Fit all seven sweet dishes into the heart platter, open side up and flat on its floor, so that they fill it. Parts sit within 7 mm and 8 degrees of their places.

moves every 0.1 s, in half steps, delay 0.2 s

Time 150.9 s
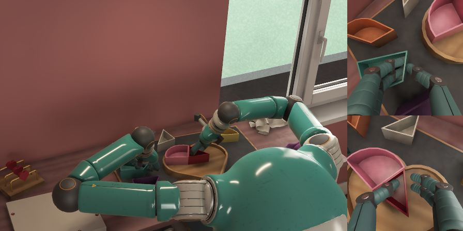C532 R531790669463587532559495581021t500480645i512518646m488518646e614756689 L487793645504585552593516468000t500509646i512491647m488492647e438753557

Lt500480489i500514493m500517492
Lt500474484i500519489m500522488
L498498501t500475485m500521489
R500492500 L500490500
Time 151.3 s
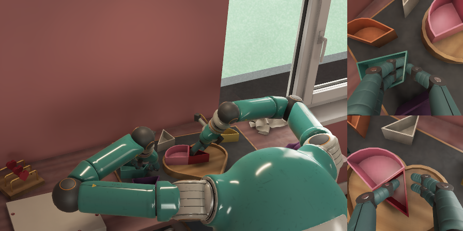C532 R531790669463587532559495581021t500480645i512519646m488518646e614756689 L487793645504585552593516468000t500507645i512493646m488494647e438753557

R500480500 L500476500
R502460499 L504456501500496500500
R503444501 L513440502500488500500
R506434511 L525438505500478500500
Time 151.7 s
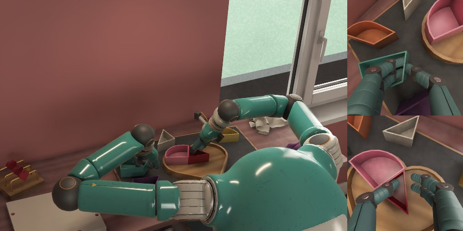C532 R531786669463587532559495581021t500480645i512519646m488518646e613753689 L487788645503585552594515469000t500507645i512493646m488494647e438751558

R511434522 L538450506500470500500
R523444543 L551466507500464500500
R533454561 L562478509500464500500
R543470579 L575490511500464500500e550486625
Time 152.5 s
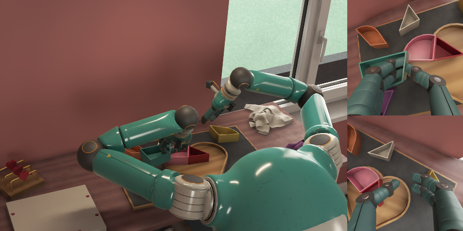C532 R543768692463587532559496581021t500480645i512519646m488518646e632744689 L511776649479585548598515515000t500507645i512493646m488494647e454744601

R536500572 L587500514500464500500e600436581
R525500551 L586500512500464500500e604432567
R516500529502500499500 L586500512499464498500e605434552
R508500512 L578502512499464498500e601442538
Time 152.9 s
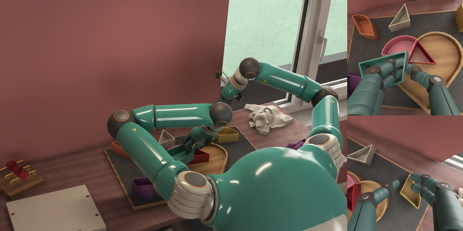C532 R551767707463587532559496581021t500480645i512519646m488519646e642744688 L530776652467585541590516541000t500507645i512493646m488494647e476729619

L567502512500464500500e597444525
R500502500 L553506508500464500500e581456515
L542506507502466499500e568466509
L529508505501474497500e548480505
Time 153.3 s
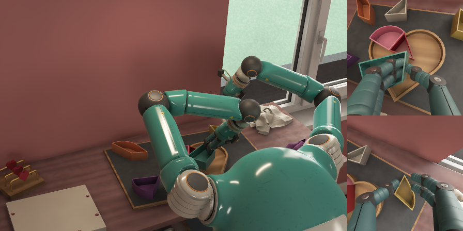C532 R552768709463587532559495581021t500480645i512519646m488519646e642744687 L544777654457585530575516564000t500507645i512493646m488494647e497718626

L518506503499482498500e530484501
hold
Lt500477486i500520489
hold
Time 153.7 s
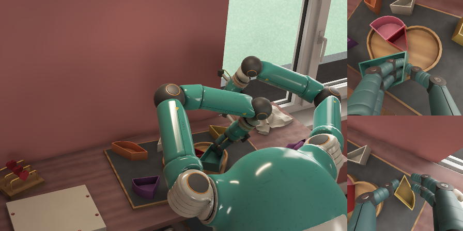C532 R552768709463587533559495581021t500480645i512519646m488519646e643744687 L549778655454585524565515574000t500507645i512493646m488494647e504714626

hold
L501502502495500504500
L501506504491502505500
L501510504491502505500
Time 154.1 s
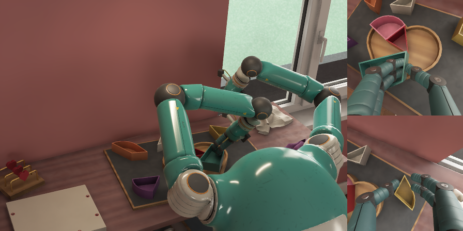C532 R552768709463587533559495581021t500480645i512519646m488519646e643744687 L549778655453585522565517574000t500507645i512493646m488494647e505714627

L501512502493502504500e513494500
L500514500e511486496
L500514500498500501500e508492497
L500516500e502498499
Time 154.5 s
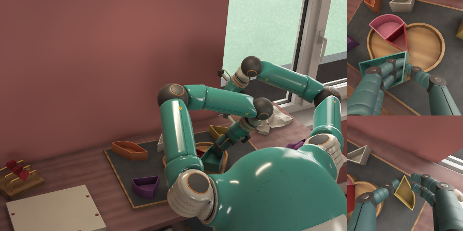C532 R552768709463587533559495581021t500480645i512519646m488519646e643744687 L549781656451585519566522572000t500507645i512493646m488494647e507714627

L498516501e501504502
L496516501
L496516501
L499514503
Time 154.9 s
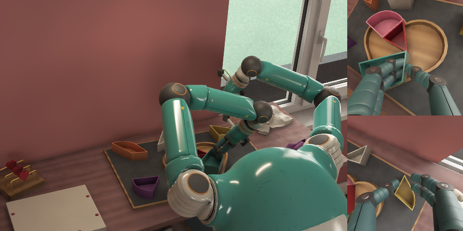C532 R552767709463587533559495581021t500480645i512519646m488519646e643744687 L548784656451585519566522572000t500507645i512493646m488494647e507715627

L500514500
L499514498
L501512497
L501510497
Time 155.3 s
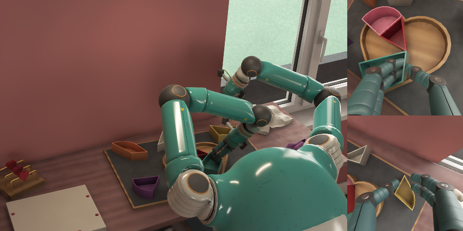C532 R552768709463587532559495581021t500480645i512519646m488519646e643744687 L548788656451585519566522572000t500507645i512493646m488494647e507717628

L502508499
hold
L500502500
hold
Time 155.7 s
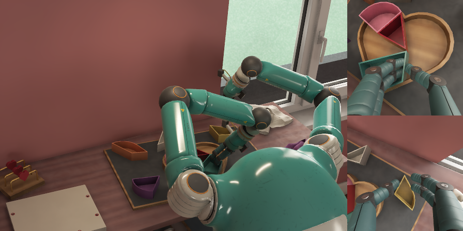C532 R552768709463587532559495581021t500480645i512519646m488519646e643744687 L548789655451585519566522572000t500507645i512493646m488494647e508718628

hold
Lt500483491i500516492m500516492
Lt500494498i500506498m500506498
Lt500501500i500499500m500499500
Lt500502500i500498500m500498500
Lt500503499i500497499m500497499
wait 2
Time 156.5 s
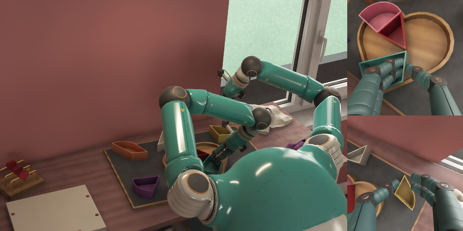C532 R552768709463587532559495581021t500480645i512519646m488519646e643744687 L548789655451585519566522572002t500510645i512490646m488491647e508718628

Lt500501500i500499500m500497500
L500498500t500505501i500495501m500493501
L500490500t500508501i500492501m500491500
L500476500t500508501m500493500
L500456500
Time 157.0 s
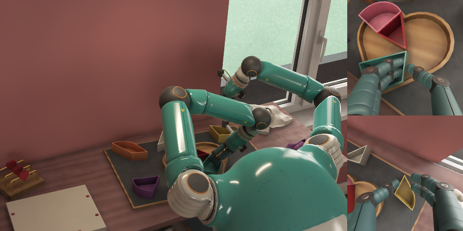C532 R552768709463587532559495581021t500480645i512519646m488519646e643744687 L548789655451585519566522572010t500513645i512487646m488487647e508717628

L498440501500498500500
L489440499
L475452500500498500500
L449466500502496499500
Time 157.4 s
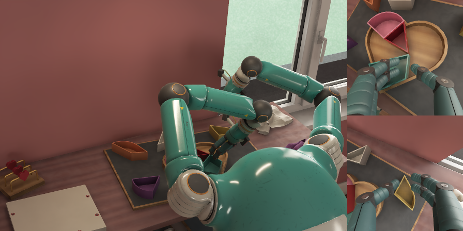C532 R552767709463587532559495581021t500480645i512519646m488519646e643744687 L548779655451585518565522572022t500520645i512481647m488481647e506711626

L428478498502496499500
L409490498502496499500
R497500499 L399498500502496499500
R493500492500498500500 L393500502502494499500e412502457
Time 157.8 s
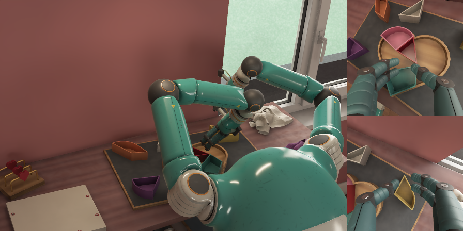C532 R552768709463587532559495581021t500480645i512519646m488519646e643744687 L536772655451585518564520574022t500520645i512481647m488481647e492709620

R485502480500494500500 L392500500502494499500e416500450
R470504461500488500500 L394500499502496499500
R455506447500484500500 L394500499502496499500
R444506432501478502500 L394500499502494499500
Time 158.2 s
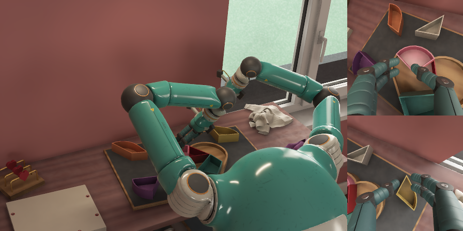C532 R550768706462587531556495582021t500480645i512519646m488519646e640745688 L513772655451585518561519577022t500520645i512481647m488481647e474710610

R437508424501476502500 L392500500502494499500
R434508421501476502500 L394500499502496499500e443510437
R433508419499474503500 L394500499502496499500
R435508418499474504500 L394498499502494499500
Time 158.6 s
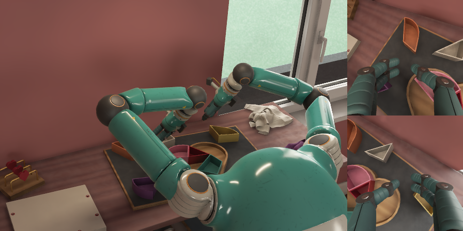C532 R537769691457587525543495590021t500480645i512519646m488519646e628747690 L489772654451586517558517579022t500520645i512481647m488481647e459713596

R436510420499474503500 L395500501502494499500
R434508421501474502500e429502496 L393500502504496499500
R431508419501474502500 L392500500504496499500
R433508419499474503500 L394500499502496499500
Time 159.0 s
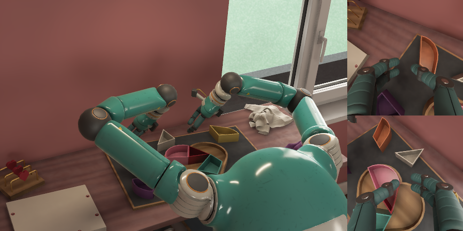C532 R523771673451586516524496597021t500480645i512519646m488519646e613749690 L466772654451586516555516582022t500520645i512481647m488481647e450716583

R436510420499474503500 L397500500502496499500e482510458
R434512421499476504500 L405500500502494499500e487508466
R433516419499476504500 L420498499504494501500e491504473
R434524421499474503500 L443500500e494504481
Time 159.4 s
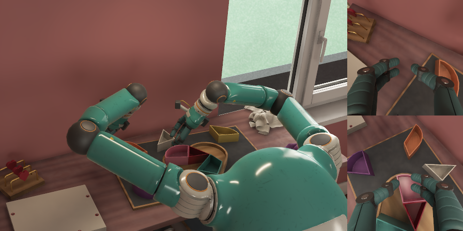C532 R508773655448585506505496600021t500480645i512519646m488519646e597750686 L443772654452586516553514584022t500520645i512481647m488481647e446719574

R435528423499474503500 L465498501
R441532429499478503500 L485500501500498500500
R450530438499482503500
R465522457499486503500 L500500500500500500500
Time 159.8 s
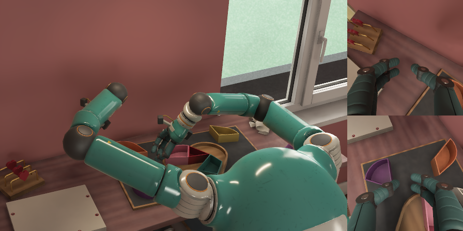C532 R494779638446584496487497599021t500480645i512519646m488519646e582754680 L432772653451586516551513585022t500520645i512481647m488481647e445720571

R479514473499490503500
R492508488
hold
hold
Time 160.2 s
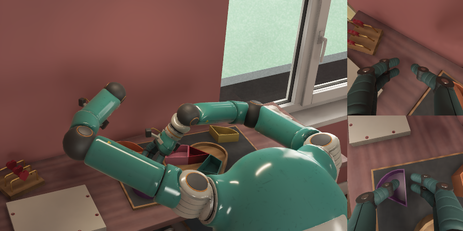C532 R487783629446583490478497597021t500480645i512519646m488519646e577756676 L432772653451586516551513585022t500520645i512481647m488481647e445720571

hold
R499506503
R497516505
R500526506502500499500
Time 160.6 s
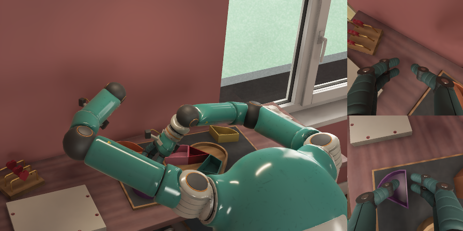C532 R487784629446583490478497597021t500480645i512519646m488519646e577756676 L432772653451586516551513585022t500520645i512481647m488481647e445720571

R501532504t500503500i500496500m500497500
R500532500t500504500m500496500
R500528500i500496500m500496500
R500522500t500504500i500495500m500496500
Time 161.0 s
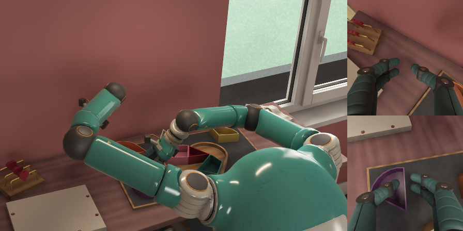C532 R487790630446584491478496597017t500482645i512517646m488517646e578760676 L432772653451586516551513585022t500520645i512481647m488481647e445720571

R500516500t500504500m500496500
R500508500t500504500i500495500m500496500
Rt500504500i500495500m500496500
Rt500504500i500495500m500496500
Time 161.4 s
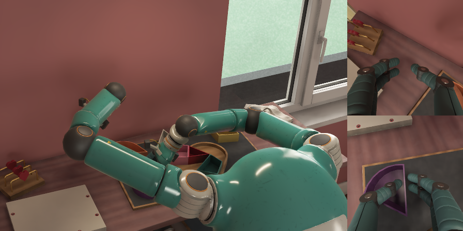C532 R487793630446584491478496597008t500487645i512512646m488512646e578762676 L432772653451586516551513585022t500520645i512481647m488481647e445720571

Rt500504500i500495500m500496500
Rt500504500i500495500m500495500
Rt500499500i500500499m500495500
Rt500504498i500496498m500497498
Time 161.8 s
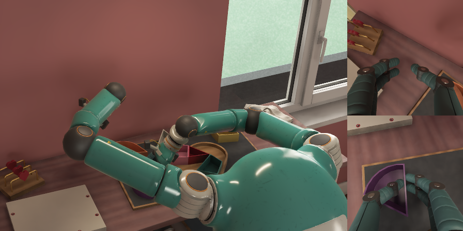C532 R487793630446584491478496597001t500490645i512508647m488508647e578762676 L432772653451586516551513585022t500520645i512481647m488481647e445720571

Rt500514493i500489495m500490495
Rt500524486i500482491m500485491
R500490500t500525486i500481491m500483491
R500476500501502502500m500482491
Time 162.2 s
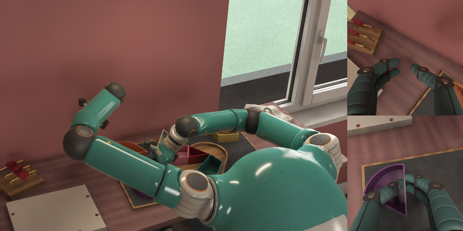C532 R487793630446584491478496597000t500492645i512506646m488506646e578762676 L432772653451586516551513585022t500520645i512481647m488481647e445720571

R503454501501506502500i500481490
R506438504500512500500
R511438507498522501500
R516450510498532501500
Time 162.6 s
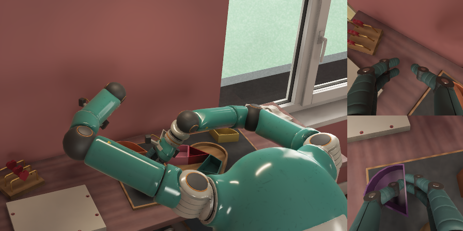C532 R487785631445583494482496598000t500492644i512506646m488507646e577756677 L432772653451586516551513585022t500520645i512481647m488481647e445720571

R520466515500536500500
R525478517500538500500
R530490522500538500500
R536498526499536498500
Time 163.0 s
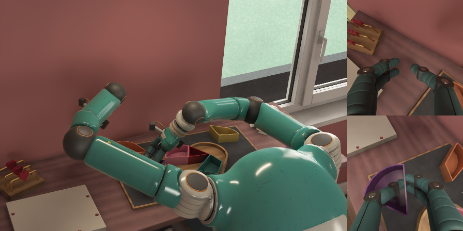C532 R492776634444583507508496600000t500492644i512506646m488507646e577750677 L432772653451586516551513585022t500520645i512481647m488481647e445720571

R540502531499536498500
R545500536500538500500
R550500538500538500500
R553500539500536500500e528482516
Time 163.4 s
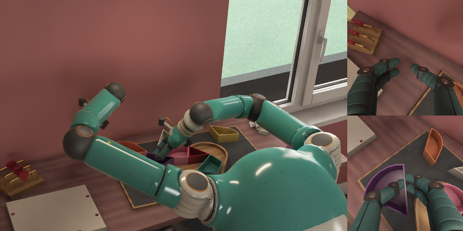C532 R500776641449583522535496594000t500492644i512506646m488507646e580749679 L432772653451586516551513585022t500520645i512481647m488481647e445720571

R553500539500536500500e535456518
R552500542500536500500e536442513
R551500540499538498500e535440512
R551500540499538498500e530452507
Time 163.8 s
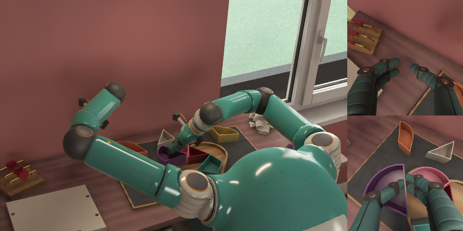C532 R512776650456583536559497581000t500492644i512506646m488507646e588741683 L432772653451586516551512585022t500520645i512481647m488481647e445720571

R551500540500536500500e537456509
R552500542500536500500e537450505
R552500542499536498500e535452503
R551500540499536498500e534456499
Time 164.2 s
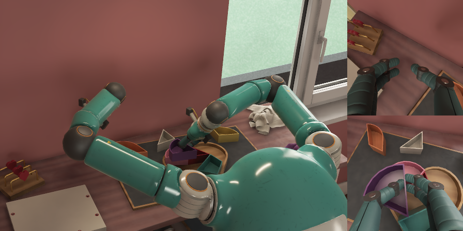C532 R524776659468583546579496561000t500492644i512506646m488507646e595731684 L432772653451586516551513585022t500520645i512481647m488481647e445719571

R549500539500538500500e532462500
R546498537500538500500e526462496
R542500532499536498500e519466494
R537502530499536498500e511478494
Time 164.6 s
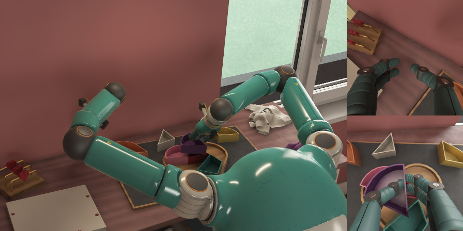C532 R536776669484583554594496533000t500492644i512506646m488507646e602722684 L432772653451586516551513585022t500520645i512481647m488481647e445720571

R530502526500538500500e504480494
R525504523500538500500e497478491
R519506519502536499500e491484492
R515510514502536499500e485488492
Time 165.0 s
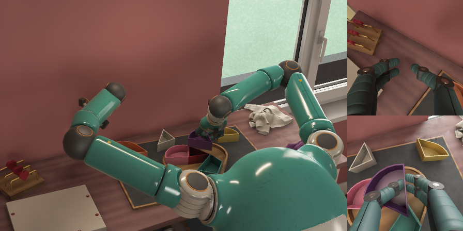C532 R542777674498583556599496510000t500492644i512506646m488507646e604717683 L432772653451586516551513585022t500520645i512481647m488481647e445720571

R509508508500528500500e487486492
R506504504500518500500e491484490
R503502503500508500500
hold
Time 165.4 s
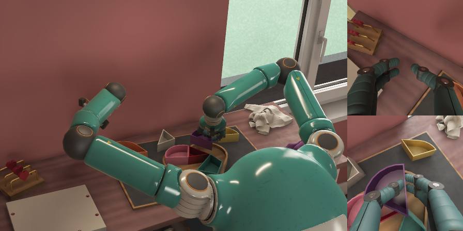C532 R545778676510582556599496489000t500492644i512506646m488507646e601714681 L432772653451586516551513585022t500520645i512481647m488481647e445720571

hold
hold
R499506498500502500500
R499512498499506503500
R500516500
